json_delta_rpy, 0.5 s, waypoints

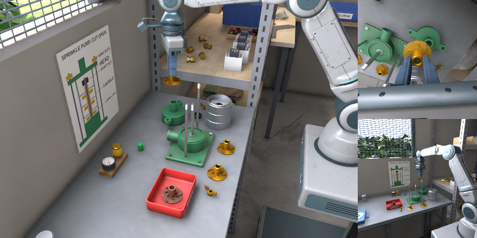R 626 89 215, 1 0 -100, 55 -84 1, 20. Base. Camera 303 912 629, 28 -78 -56, -94 -34 1

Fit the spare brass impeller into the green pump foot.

{"arm": {"position": {"x": -81.8, "y": 74.6, "z": 54.5}, "rotation": {"roll": 0.0, "pitch": 0.4, "yaw": 10.4}, "grip": 0.00}}
